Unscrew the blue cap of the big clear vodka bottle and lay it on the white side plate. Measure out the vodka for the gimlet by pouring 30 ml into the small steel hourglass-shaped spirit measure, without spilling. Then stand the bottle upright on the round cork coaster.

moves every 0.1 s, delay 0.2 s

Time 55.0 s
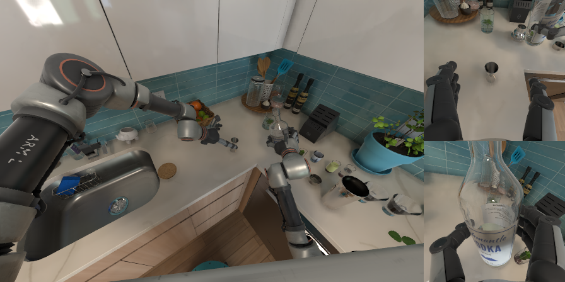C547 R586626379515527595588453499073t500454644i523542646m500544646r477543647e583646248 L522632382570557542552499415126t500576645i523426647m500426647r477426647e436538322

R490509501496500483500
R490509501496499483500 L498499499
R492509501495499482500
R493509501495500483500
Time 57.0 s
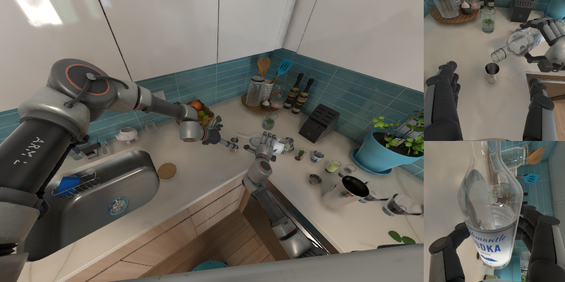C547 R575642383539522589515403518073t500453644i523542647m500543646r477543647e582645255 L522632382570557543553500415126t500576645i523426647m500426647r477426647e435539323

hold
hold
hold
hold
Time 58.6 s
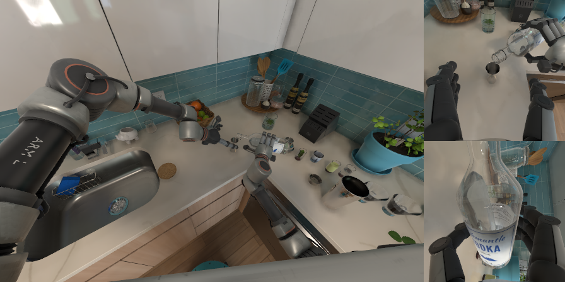C547 R575642383539522589514403518073t500453644i523541646m500543646r477542647e582645255 L522632382570557543553500415126t500576645i523426647m500426647r477426647e435539323

R500498499500500498500
R499499499
R499499499500500498500
R499500499
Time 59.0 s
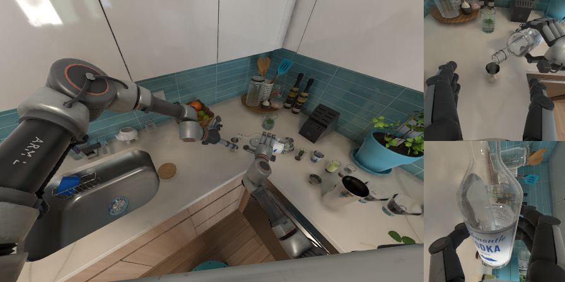C547 R575642383539522589512402518073t500453644i523541646m500543646r477542647e582645255 L522632382570557543553500415126t500576645i523426647m500426647r477426647e435539323

R500499499499500498500
R500498499499500497500
R499499499
R499499499500500498500
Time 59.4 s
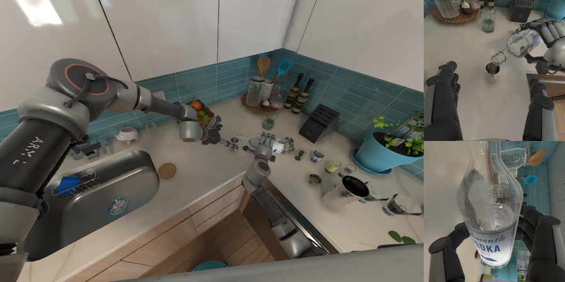C547 R575642383540522589510402519073t500453644i523541646m500543646r477542647e582645255 L522632382570557543553500415126t500576645i523426647m500426647r477426647e435539322

R499497499500500497500
R500498499
R500498499499500498500
R500497499499500498500
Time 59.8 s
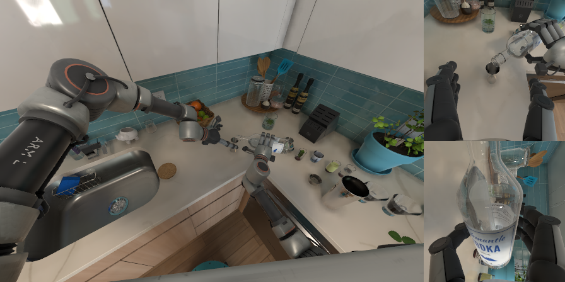C547 R575642383541520589506402519073t500453644i523541646m500543646r477542647e582645255 L522632382570557543553500415126t500576645i523426647m500426647r477426647e435539322

R499496499500500498500
hold
R500498499500500499500
R500497499499500499500
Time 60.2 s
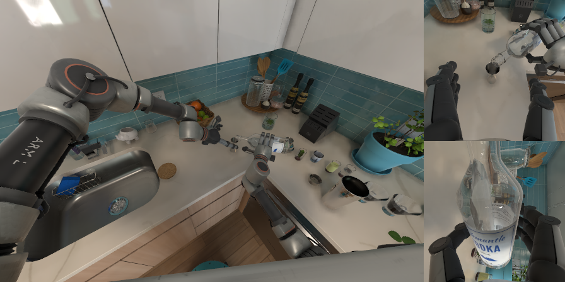C547 R575642383541520589504402520073t500453644i523541646m500543646r477542647e582645255 L522632382570557543553500415126t500576645i523426647m500426647r477426647e435539322

hold
hold
hold
R499497500500500499500
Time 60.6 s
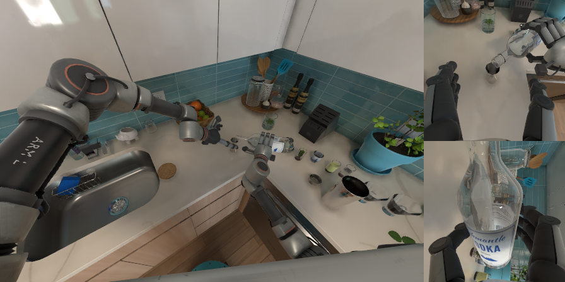C547 R575641382541520589503402521073t500453644i523541646m500543646r477542647e582645255 L522632382570557543553500415126t500576645i523426647m500426647r477426647e435539322

hold
R500498499
hold
hold
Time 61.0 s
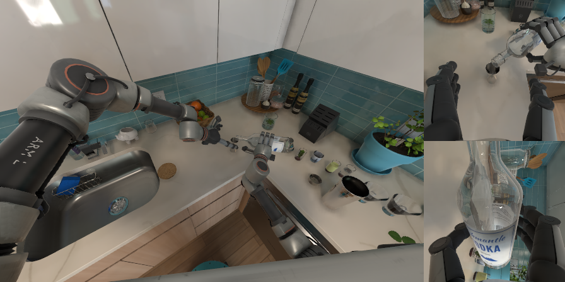C547 R574641383541520589503402521073t500453644i523541646m500543646r477542647e582645256 L522632382570557543553500415126t500576645i523426647m500426647r477426647e435539322

hold
R499497499500500499500
hold
hold
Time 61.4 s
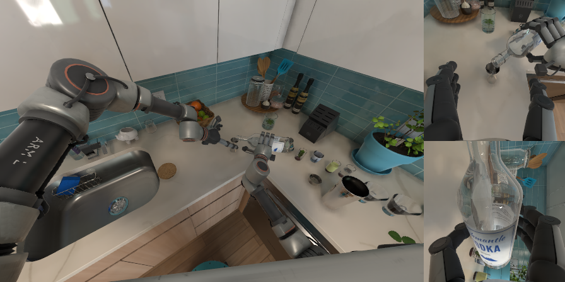C547 R575641383541520589503402521073t500453644i523541646m500543646r477542647e582645256 L522632382570557543553500415126t500576645i523426647m500426647r477426647e435539323

hold
hold
R500498500500500499500
hold
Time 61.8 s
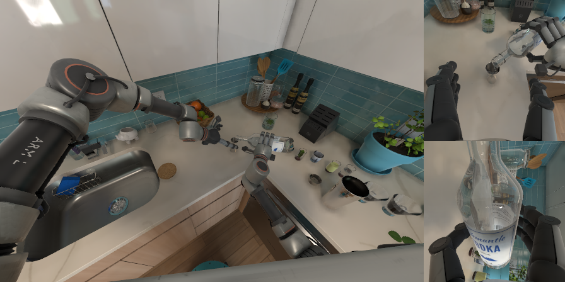C547 R574641383542520589502402521073t500453644i523541646m500543646r477542647e582645256 L522632382570557543553500415126t500576645i523426647m500426647r477426647e435539323

hold
hold
hold
hold
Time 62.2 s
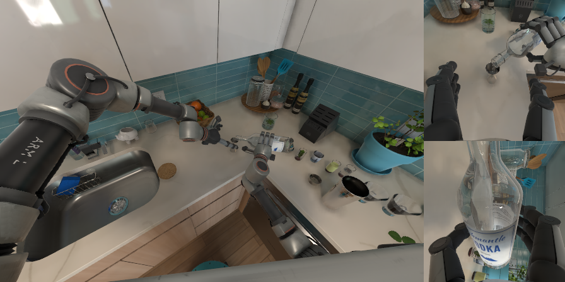C547 R575641383542520589501402521073t500453644i523541646m500543646r477542647e582645256 L522632382570557543553500415126t500576645i523426647m500426647r477426647e435539322

hold
hold
R500499499500500501500
hold
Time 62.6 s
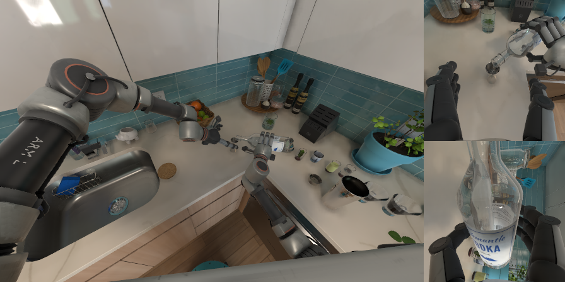C547 R575641383542520589501402521073t500453644i523541646m500543646r477542646e582645256 L522632382570557543553500415126t500576645i523426647m500426647r477426647e435539323

hold
hold
hold
hold
